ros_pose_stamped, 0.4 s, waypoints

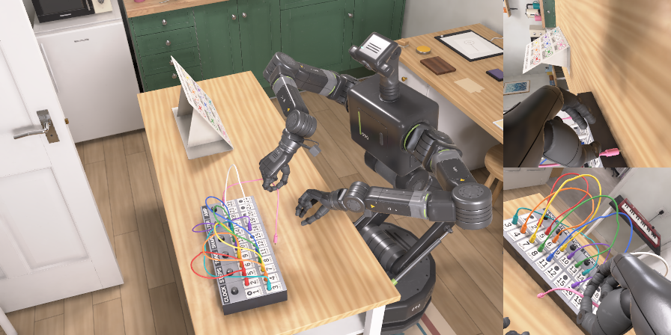R 552 71 208, -1 0 -100, 100 -1 -1, 0, tips 18 40 107, 19 52 108, 6 45 62, -10 43 56, -22 42 51. L 488 124 94, 71 -20 -68, 28 96 1, 24, tips 15 -27 125, 24 -66 125, 6 -66 126, -10 -40 66, -21 -39 60. Base. Camera 1111 1047 1213, -34 -70 -63, -87 49 -6
right_pose: {position: {x: 0.5520, y: 0.0712, z: 0.2075}, orientation: {x: -0.712, y: -0.702, z: 0.002, w: 0.004}}
right_gripper: {position: 0.0000}
right_thumb: {thumb_x: 0.0183, thumb_y: 0.0397, thumb_z: 0.1067}
right_index: {index_x: 0.0191, index_y: 0.0516, index_z: 0.1081}
right_middle: {middle_x: 0.0064, middle_y: 0.0451, middle_z: 0.0625}
right_ring: {ring_x: -0.0101, ring_y: 0.0433, ring_z: 0.0559}
right_little: {little_x: -0.0221, little_y: 0.0420, little_z: 0.0509}
left_pose: {position: {x: 0.4879, y: 0.1242, z: 0.0940}, orientation: {x: 0.131, y: 0.907, z: -0.051, w: 0.397}}
left_gripper: {position: 0.0243}
left_thumb: {thumb_x: 0.0148, thumb_y: -0.0271, thumb_z: 0.1247}
left_index: {index_x: 0.0235, index_y: -0.0663, index_z: 0.1253}
left_middle: {middle_x: 0.0058, middle_y: -0.0665, middle_z: 0.1256}
left_ring: {ring_x: -0.0096, ring_y: -0.0402, ring_z: 0.0660}
left_little: {little_x: -0.0214, little_y: -0.0392, little_z: 0.0599}
base: {forward: 0.0000, left: 0.0000, turn_left: 0.000}

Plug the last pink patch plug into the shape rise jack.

right_pose: {position: {x: 0.5531, y: 0.0709, z: 0.1950}, orientation: {x: -0.712, y: -0.702, z: 0.001, w: 0.004}}
right_gripper: {position: 0.0001}
right_thumb: {thumb_x: 0.0206, thumb_y: 0.0608, thumb_z: 0.0911}
right_index: {index_x: 0.0242, index_y: 0.0319, index_z: 0.0921}
right_middle: {middle_x: 0.0064, middle_y: 0.0451, middle_z: 0.0624}
right_ring: {ring_x: -0.0102, ring_y: 0.0435, ring_z: 0.0556}
right_little: {little_x: -0.0214, little_y: 0.0414, little_z: 0.0506}
left_pose: {position: {x: 0.4872, y: 0.1244, z: 0.0945}, orientation: {x: 0.131, y: 0.907, z: -0.052, w: 0.397}}
left_gripper: {position: 0.0245}
left_thumb: {thumb_x: 0.0154, thumb_y: -0.0265, thumb_z: 0.1250}
left_index: {index_x: 0.0235, index_y: -0.0667, index_z: 0.1254}
left_middle: {middle_x: 0.0058, middle_y: -0.0664, middle_z: 0.1256}
left_ring: {ring_x: -0.0097, ring_y: -0.0402, ring_z: 0.0661}
left_little: {little_x: -0.0212, little_y: -0.0392, little_z: 0.0599}
base: {forward: 0.0000, left: -0.0001, turn_left: 0.000}
